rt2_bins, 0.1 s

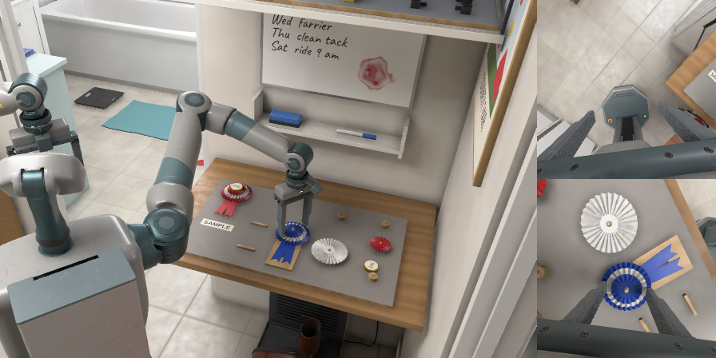R 160 -686 60, 0 1 -100, 0 100 1, 79. L 358 -55 329, 0 0 -100, 0 -100 0, 128. Base. Camera -825 42 1118, 68 -44 -58, -52 -85 3

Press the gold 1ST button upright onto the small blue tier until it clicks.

0 119 123 131 127 128 128 133 128 128 128 128 128 128 0 128 128 128
